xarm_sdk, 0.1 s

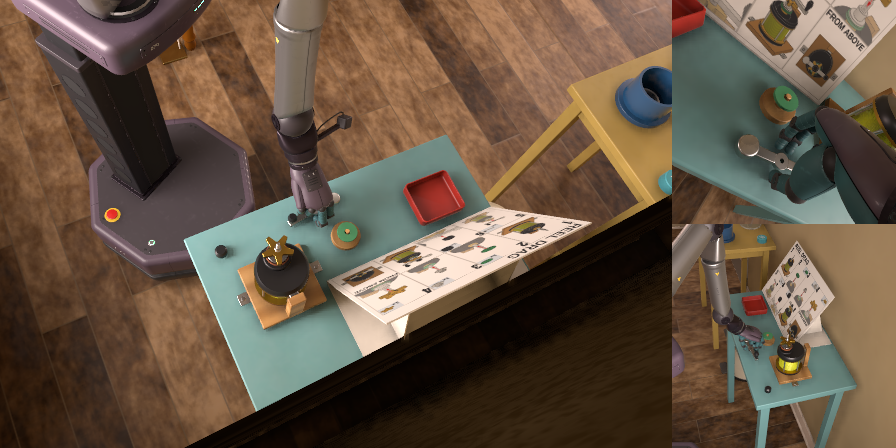R 511 -4 815, 0 0 -100, 86 -51 0, 27, tips 14 26 124, 23 67 125, 5 70 125, -10 41 58, -22 41 52. Base. Camera 686 -430 1891, -10 36 -93, 83 55 12
arm.set_servo_cartesian([511.2, -4.2, 814.6, 179.9, 0.0, 59.5])
arm.set_gripper_position(240)
arm.move_thumb(14.4, 26.5, 123.5)
arm.move_index(23.4, 67.4, 124.7)
arm.move_middle(5.4, 69.7, 125.0)
arm.move_ring(-10.1, 41.2, 57.8)
arm.move_little(-22.2, 41.2, 51.9)
base.move(0.0, 0.0, 0.0)

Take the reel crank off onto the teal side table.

arm.set_servo_cartesian([511.2, -4.2, 814.5, 180.0, 0.0, 59.5])
arm.set_gripper_position(301)
arm.move_thumb(14.5, 22.5, 123.9)
arm.move_index(23.4, 72.1, 125.7)
arm.move_middle(6.3, 71.1, 125.4)
arm.move_ring(-10.2, 40.6, 63.6)
arm.move_little(-21.2, 39.8, 56.4)
base.move(0.2, 0.0, 0.0)
